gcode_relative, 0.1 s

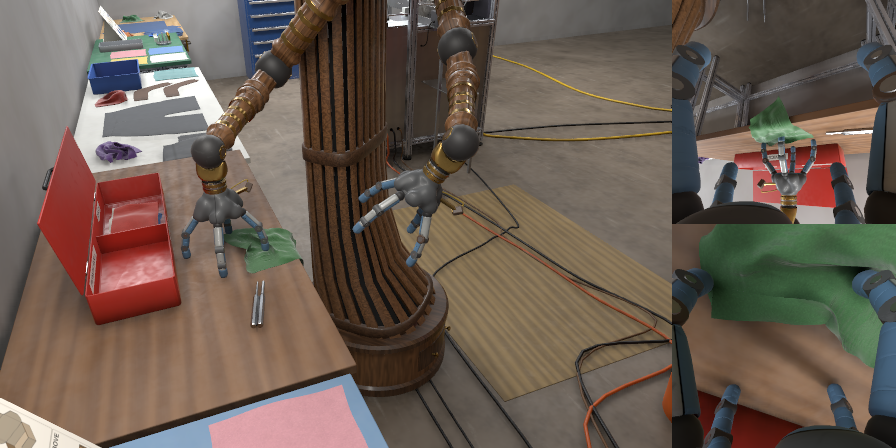R -155 -660 866, 1 0 -100, 57 -82 1, 189, tips 0 -107 178, 104 0 178, 0 102 179, -103 0 179. L 244 -494 943, -53 -20 -82, 79 -46 -40, 195, tips 0 109 179, 110 0 179, 0 -110 179, -110 0 179. Base. Camera 654 -1505 1599, -42 75 -51, 88 47 -3

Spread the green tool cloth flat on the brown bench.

T1 G91 G1 X0.0 Y0.0 Z0.0 A0.0 B0.0 C0.0 S161.7
T1 M100 (thumb) 0.0 4.8 0.2
T1 M100 (index) -7.3 0.1 1.1
T1 M100 (middle) 0.0 -7.3 0.4
T1 M100 (ring) 7.6 -0.1 1.2
